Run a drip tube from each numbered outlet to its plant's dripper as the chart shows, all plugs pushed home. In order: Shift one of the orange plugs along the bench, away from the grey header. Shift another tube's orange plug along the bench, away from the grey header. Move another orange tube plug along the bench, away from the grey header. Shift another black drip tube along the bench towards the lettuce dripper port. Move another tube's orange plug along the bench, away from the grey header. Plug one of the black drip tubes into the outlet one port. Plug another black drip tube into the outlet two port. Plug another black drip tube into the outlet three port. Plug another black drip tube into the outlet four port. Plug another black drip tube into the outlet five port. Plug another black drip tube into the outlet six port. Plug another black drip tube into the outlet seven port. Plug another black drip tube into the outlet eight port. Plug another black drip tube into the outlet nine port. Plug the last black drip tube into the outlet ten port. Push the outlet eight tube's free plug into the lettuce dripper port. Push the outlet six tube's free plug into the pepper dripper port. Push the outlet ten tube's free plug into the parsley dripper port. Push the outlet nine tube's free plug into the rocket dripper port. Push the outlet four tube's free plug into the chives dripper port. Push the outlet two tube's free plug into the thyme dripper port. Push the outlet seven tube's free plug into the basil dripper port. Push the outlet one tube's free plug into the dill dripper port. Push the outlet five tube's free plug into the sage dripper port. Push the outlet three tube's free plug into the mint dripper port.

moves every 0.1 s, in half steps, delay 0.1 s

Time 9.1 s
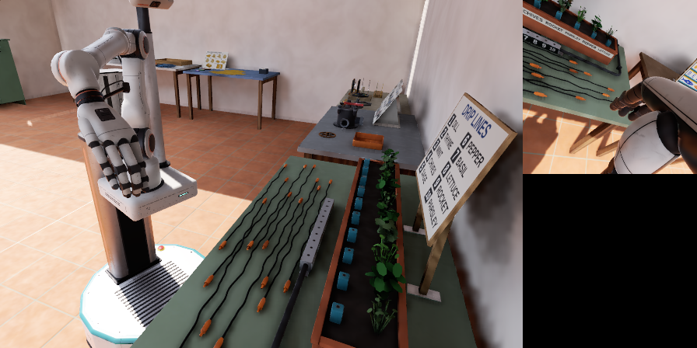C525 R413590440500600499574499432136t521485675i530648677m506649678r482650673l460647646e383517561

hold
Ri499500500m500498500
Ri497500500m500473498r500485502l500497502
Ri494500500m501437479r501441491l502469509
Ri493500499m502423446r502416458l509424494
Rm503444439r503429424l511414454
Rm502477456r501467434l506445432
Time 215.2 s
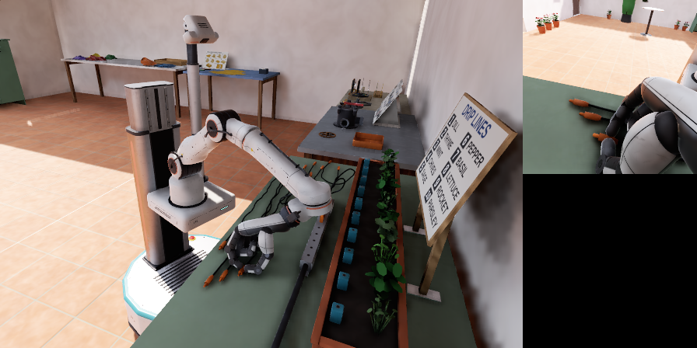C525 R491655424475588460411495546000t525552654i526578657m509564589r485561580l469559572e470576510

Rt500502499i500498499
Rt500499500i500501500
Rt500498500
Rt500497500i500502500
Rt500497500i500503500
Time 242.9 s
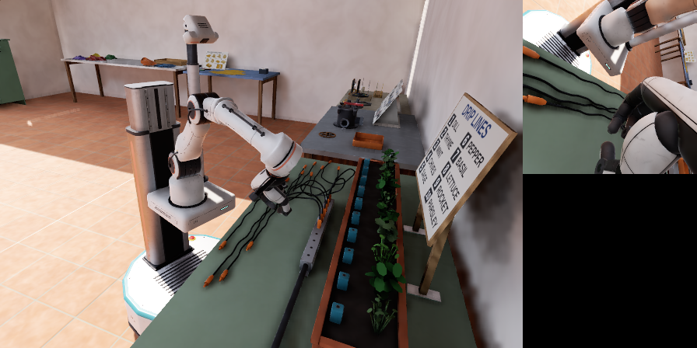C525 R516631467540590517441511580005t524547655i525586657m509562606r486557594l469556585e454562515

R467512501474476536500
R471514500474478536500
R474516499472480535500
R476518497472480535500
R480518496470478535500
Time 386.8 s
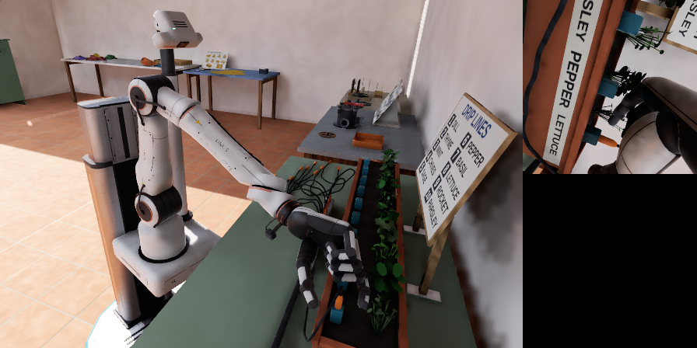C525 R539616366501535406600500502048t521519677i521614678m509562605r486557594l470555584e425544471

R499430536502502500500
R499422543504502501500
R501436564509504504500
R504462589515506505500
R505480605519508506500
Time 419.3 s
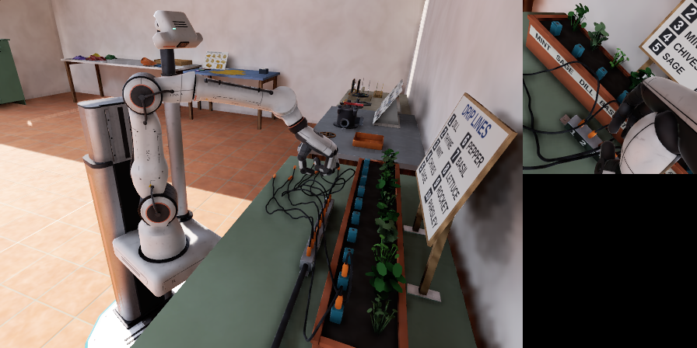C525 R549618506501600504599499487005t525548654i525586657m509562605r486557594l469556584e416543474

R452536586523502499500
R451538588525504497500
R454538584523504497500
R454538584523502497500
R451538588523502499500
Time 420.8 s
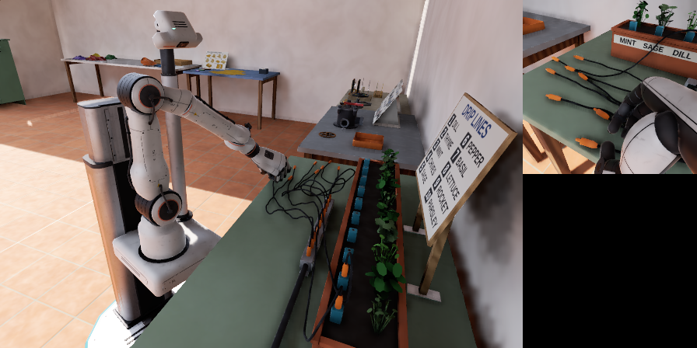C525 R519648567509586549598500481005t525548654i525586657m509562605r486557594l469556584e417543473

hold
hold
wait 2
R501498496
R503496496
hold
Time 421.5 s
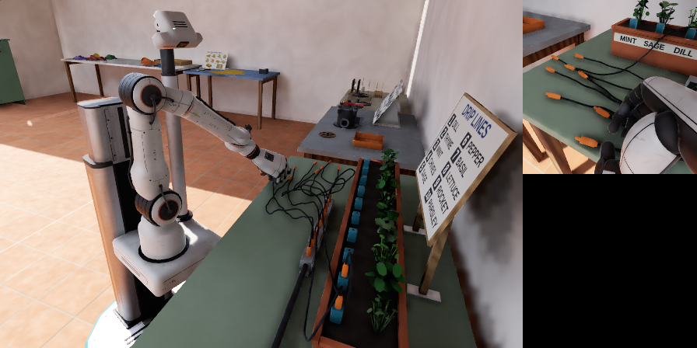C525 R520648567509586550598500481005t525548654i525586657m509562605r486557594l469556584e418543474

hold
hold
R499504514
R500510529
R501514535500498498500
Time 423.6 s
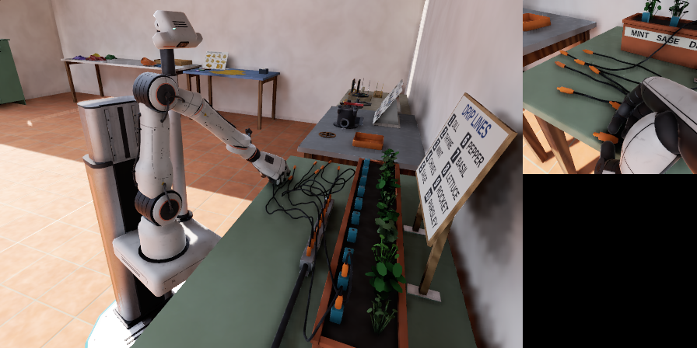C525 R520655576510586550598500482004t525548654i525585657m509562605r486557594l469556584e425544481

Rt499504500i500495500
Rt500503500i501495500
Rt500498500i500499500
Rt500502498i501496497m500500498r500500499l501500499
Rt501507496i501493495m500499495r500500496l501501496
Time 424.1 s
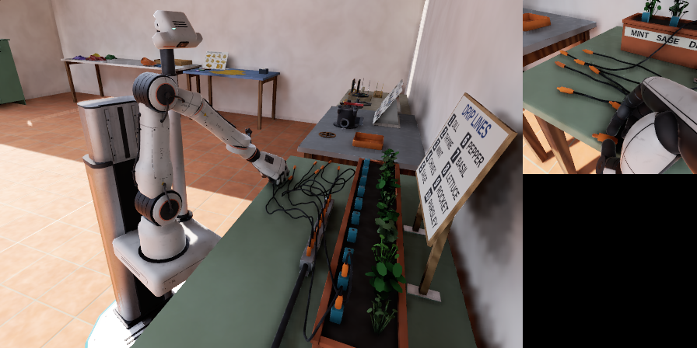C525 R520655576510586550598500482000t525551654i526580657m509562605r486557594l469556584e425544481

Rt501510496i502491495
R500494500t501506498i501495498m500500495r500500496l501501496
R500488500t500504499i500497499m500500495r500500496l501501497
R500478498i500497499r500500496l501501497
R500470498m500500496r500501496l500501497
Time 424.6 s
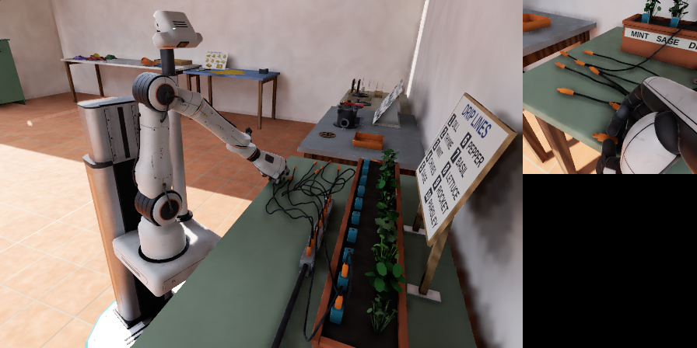C525 R520654576510586550598500482000t525552654i526579656m509562598r486557587l470557579e424544481

R500466498i501496499m500500496r500501496l500501497
R498466500
R498468500t501505498m500500496r499501496l500501497
R500474500m500501497l500501497
R500484498i500496498m500501497r499501497
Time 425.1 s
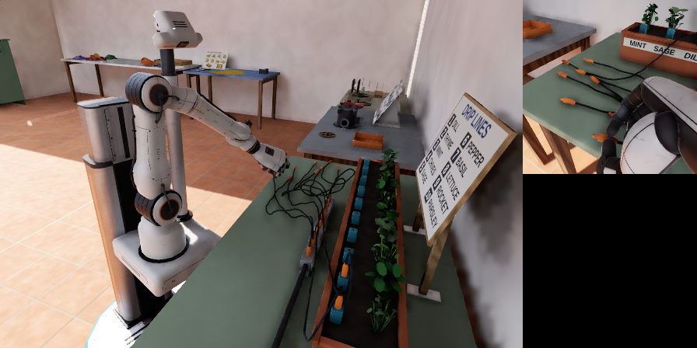C525 R520645576510586550598500482000t525552654i526579657m509562592r486558582l469559574e421543477

Rm500502498r500502498l500500499
hold
hold
R500476498
R501450496
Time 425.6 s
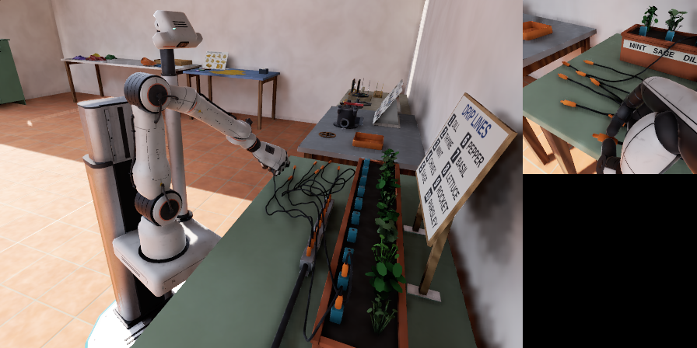C525 R520642576510586550598500481000t525552654i526579656m509564589r486560580l469559572e420543476

R506432481496498501500t501506498i501495498r499501500
R514430462491498502500
R525438438485496503500t501507497i501494497
R533456421479494504500t501508496i501493496
R537464412477494503500t501509496i501491496
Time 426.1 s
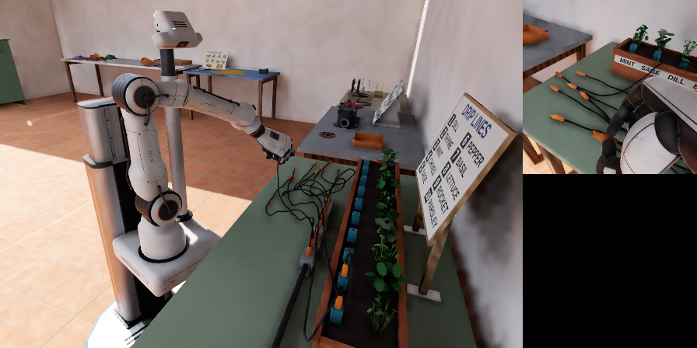C525 R524628565508590543599500484000t525553654i526579657m509564589r485561580l469559572e414544470

R535464409477496503500t501510495i502490495
R535464409475496501500t501511495
R535464409475496501500i502490494
R535466409475496503500
R537464410475496503500
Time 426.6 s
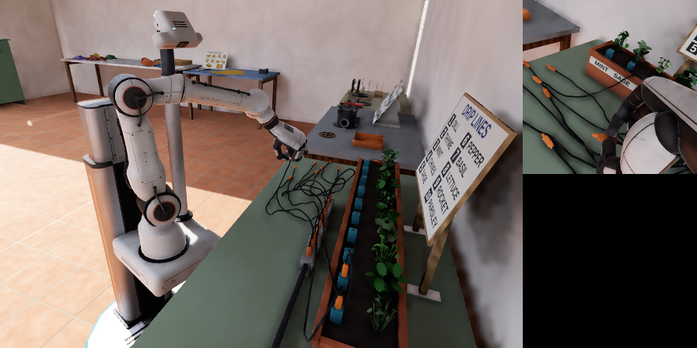C525 R534618540504597524599499489000t525553654i526579657m509564589r485561580l469559572e411544470

R537466410475496501500
R535466409475496501500
R535466409473496501500
R535466409473496501500
R534468407474496499500
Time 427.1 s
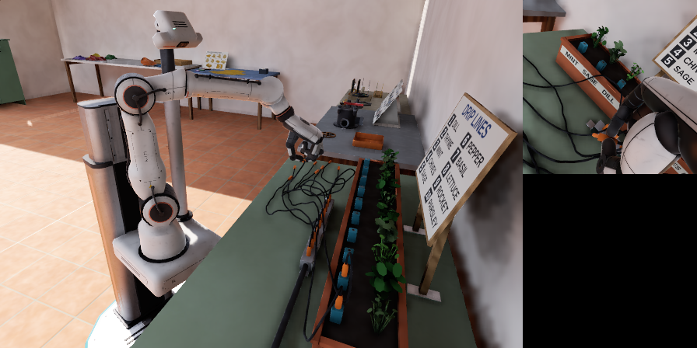C525 R543609516501600502600499494000t525553654i526579657m509564589r485561580l469559572e413544472

R530470406474496499500
R528472406471496500500
R525474407471496500500
R522478404472496498500
R518480402470494498500
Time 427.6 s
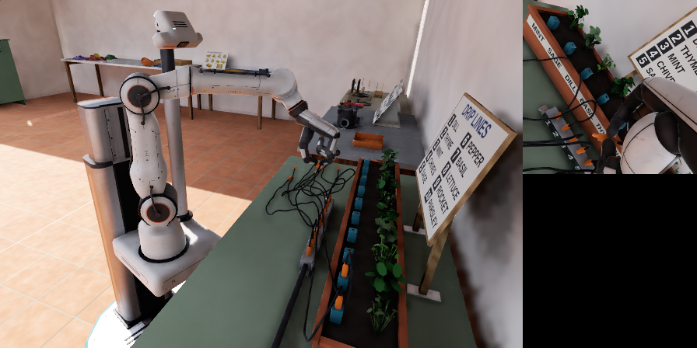C525 R551601489502598479600498499000t525553654i526579657m509564589r485561580l469559572e416543474

R516484403470494498500
R514486403470496498500
R511488400468496497500
R506490401468494497500
R502494400468494497500
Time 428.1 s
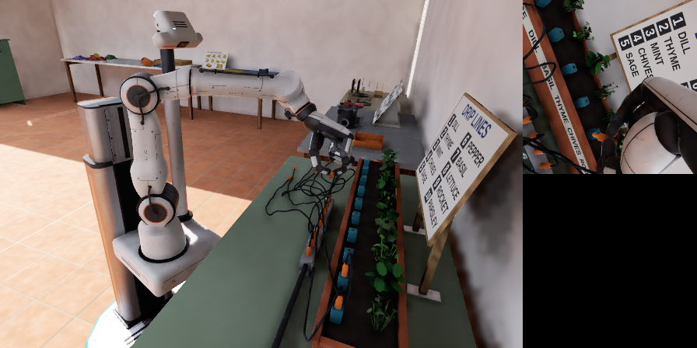C525 R556597462504589454600497504000t525553654i526579657m509564589r485561580l469559572e417543475

R500498400468494495500
R498498400466494495500
R496500399466494495500
R496502399466494495500
R496502399467494493500
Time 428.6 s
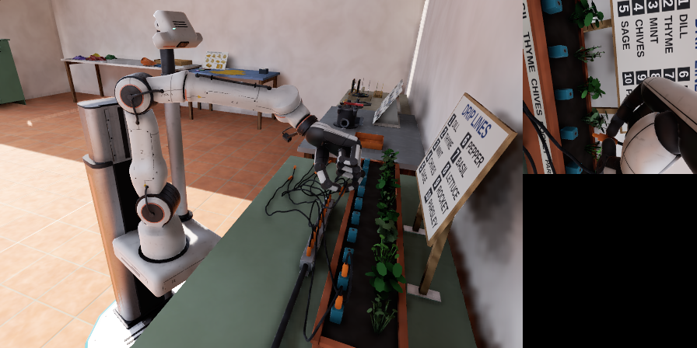C525 R556596430510569429599497511000t525553654i526579657m509564589r485561580l469559572e414543475

R494500401467494493500
R494504401467494493500
R497522416473494494500
R497542438478496496500
R496548469
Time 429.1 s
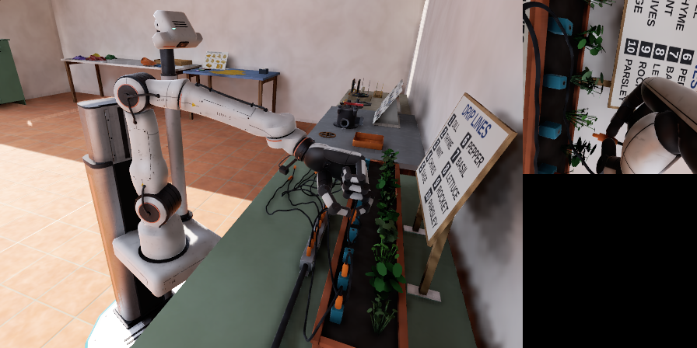C525 R556598407516550415599495516000t525553655i526579657m509564589r485561580l469559572e414543476

R497542493494498499500
R500524502
R500512502t502509495i502491495r500501499
Rt501508496i501492496
Rt501505498i501496498m500500499
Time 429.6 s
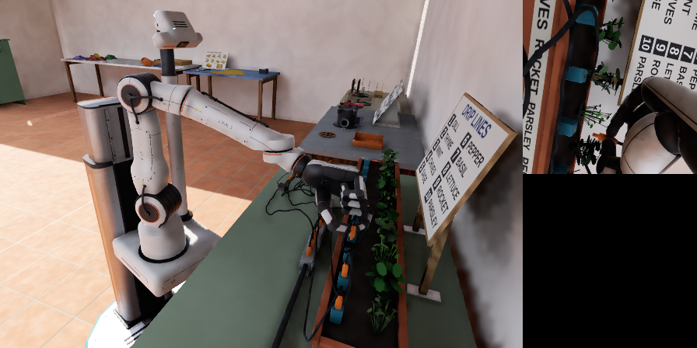C525 R556605405518546413598495517000t525553654i526579657m509564589r485561579l469559572e416543476

R498498500
hold
R498502500
R498510500498500500500
R500518502496500501500
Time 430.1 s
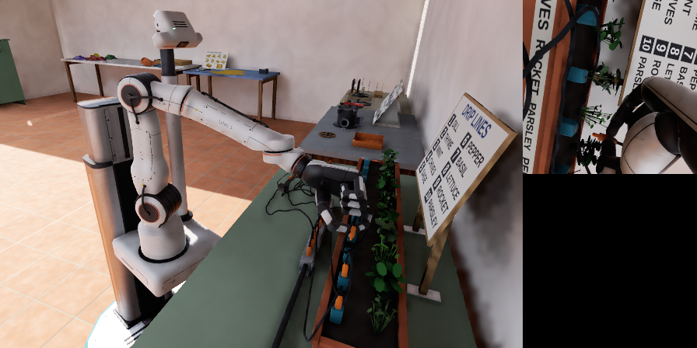C525 R556606405518546413598495517000t525553655i526579657m509564588r486561579l469559572e417543475

R500520502
R500520502496500501500
R498518500496500501500
R498514500498500502500
hold
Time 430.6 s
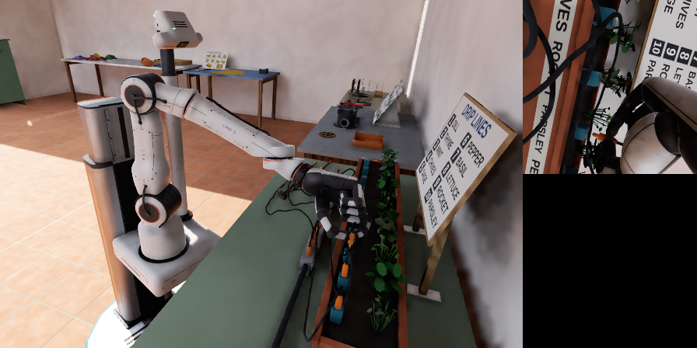C525 R556612405517543411598497517000t525553655i526579657m509564588r486561579l469559572e419543475

hold
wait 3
R496498499
hold
hold
R498500500
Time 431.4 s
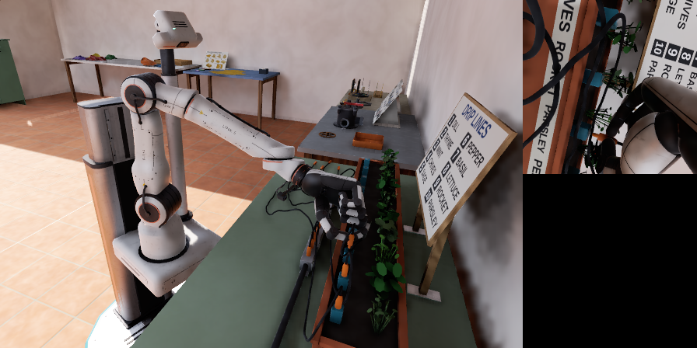C525 R556612405517543411598498518000t525553655i526579657m509564588r486561579l469559572e419543475

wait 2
R498502502496502499500
R500506502494502499500
R500508502i501495497m500500501
R500506500
R498504500
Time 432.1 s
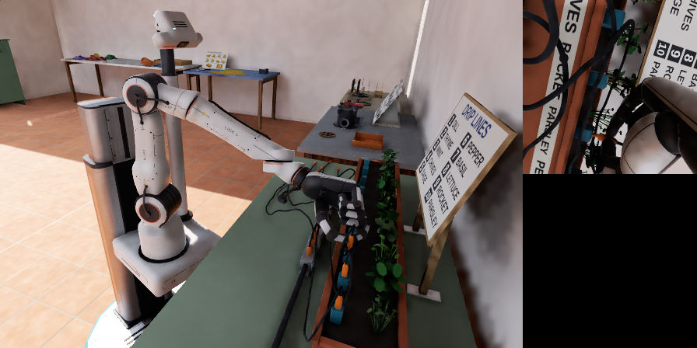C525 R556613405516541410599498517000t525552655i526579657m509564589r486561579l469559572e420543475

R498504500i500496498
hold
Rt501506497i501494497
Rt501507496
Rt502509496i502492496
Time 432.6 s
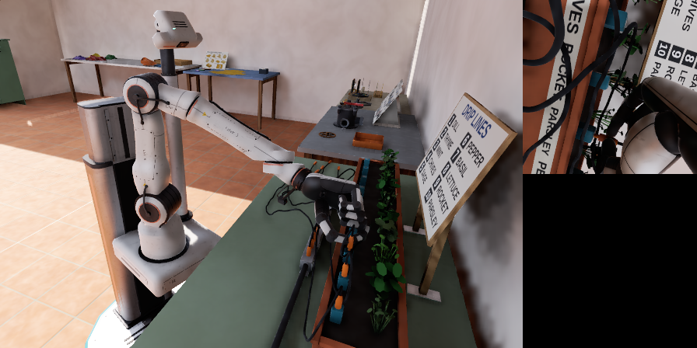C525 R556614405516541410599498517000t525552655i526579657m509564589r486561579l469559572e421543475

R498502498t502511495i502490495
R498506498498508500500t503514493i503486493
R496510497498512500500i502486492
R496512497500496500500t502515493i502485492
R495512497500478500500t503515492
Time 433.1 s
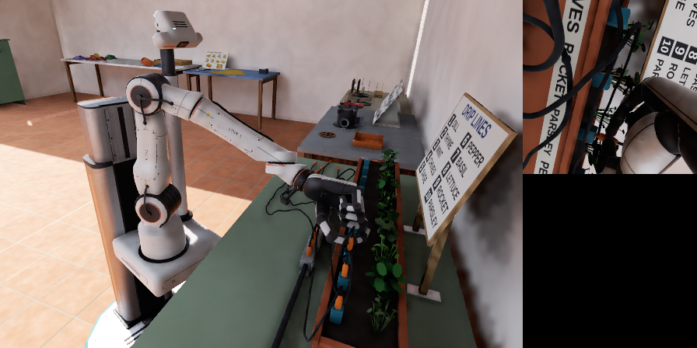C525 R556615405513540409599497513000t524553655i526579657m509564589r486561579l469559572e423543474

R490512498500472500500
R492514500502474500500
R496516499502496500500
R498516498502520500500
R500516498500532502500
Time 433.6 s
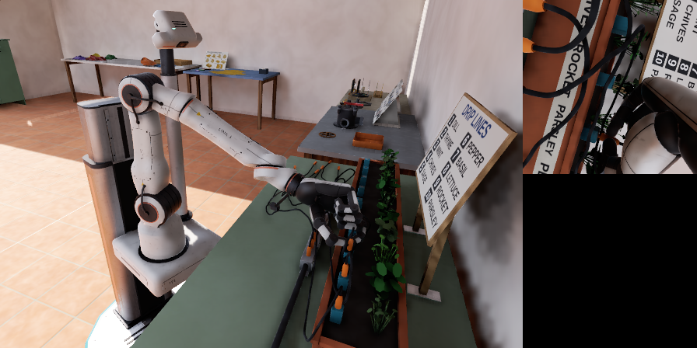C525 R556616405525540412597496526000t523553654i526579657m509564589r486561579l469559572e418543475

R500516498500528502500
R498516500500506502500
R494514499500484502500
R494506499500488502500
R496500499502500502500t503515493i503484491
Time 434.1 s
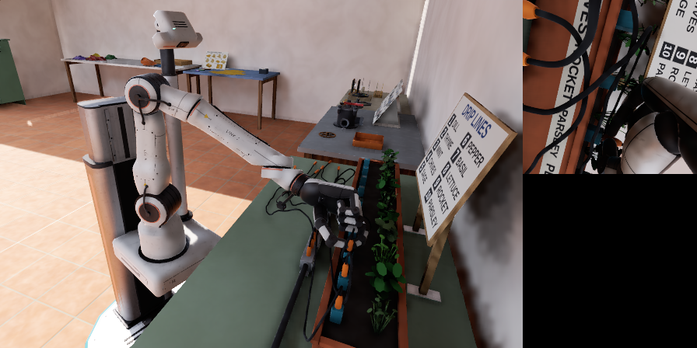C525 R556617405518540410598497519000t524553654i526579657m509564589r486561579l469559572e422543474

R498498500
R498498500500502500500
hold
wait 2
Rt502510494i502489493m500500503r500499502l501499502
Rt501502498i500499497m500499506r500498506l501498505
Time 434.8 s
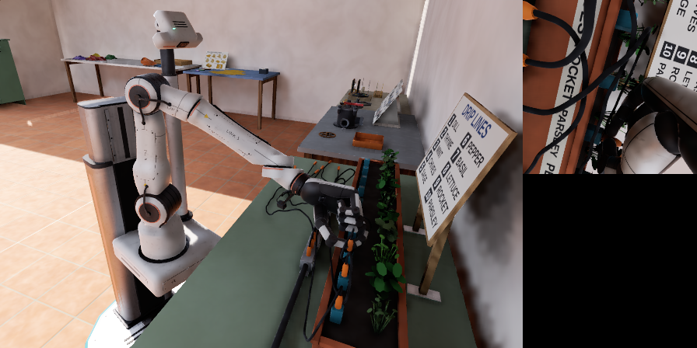C525 R556617405516540410599497517000t524553655i526579657m509564589r486561579l469559572e422543474

Rt501496500i500505499m500496511r501495510l502496509
Rt500495500i499506500m499499512r500497511l501498509
Rt500494501i499506501m499500509
Rt500497500i499502500r500500503l500500503
Rm500500503r500500502l500500502
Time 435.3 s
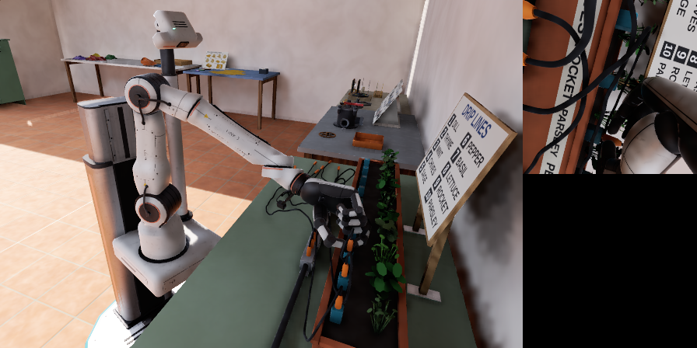C525 R556617405516540410599498517003t524549654i525585657m509561603r486557592l470556583e422543474

Ri500499500
R498490498502500500500t500501500i500499500
R499482496504500503500
R499478496505500503500m500501500
R499478496505500503500
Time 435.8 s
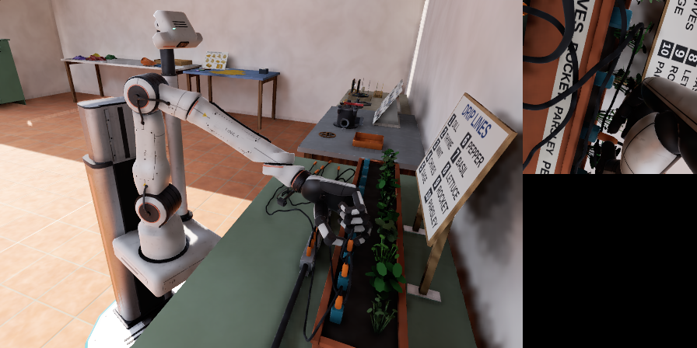C525 R556615404516542411599499517004t524548654i525586657m509561605r486557594l469556585e421543474

R501476496504500503500
R501480496504500503500
R498488498
hold
hold
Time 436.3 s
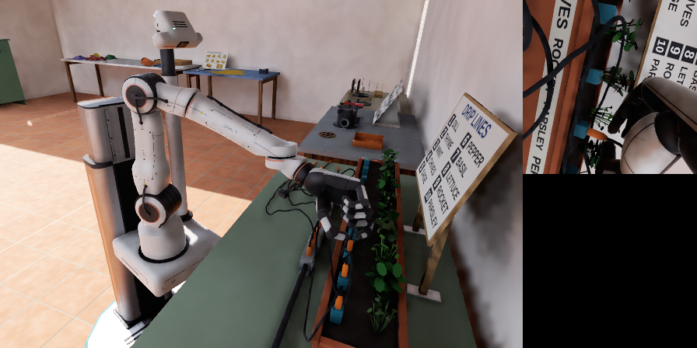C525 R557611404515545412599500517004t524548654i525586657m509562605r486557594l469556585e420543475

hold
Rt500504501i501495500
hold
Rt500504500i500494500
Rt500504500i500494500
Ri500494500
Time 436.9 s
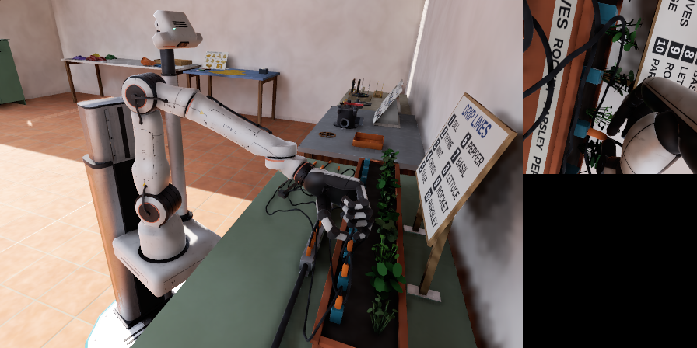C525 R556611404515545412599500517000t524553655i526580657m509562605r486557594l469556585e420543475

Rt500503500i501494500
Rt500504499i500499499
Rt500505499
Rt500506499
Rt501502498i501496498
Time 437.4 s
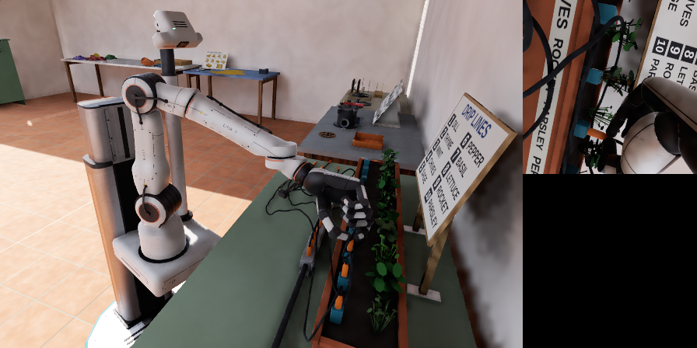C525 R556611404515545412599500517000t524556655i526579658m509562605r486557594l469556585e420543475

Rt501503497i501493497m500500497r500501497l501500498
Rm500499495r500500496l501500496
Rr500500496
Rt500505498m500500495r500500496l500500496
Rt500506498i501494497m500500495r500500496l500501496
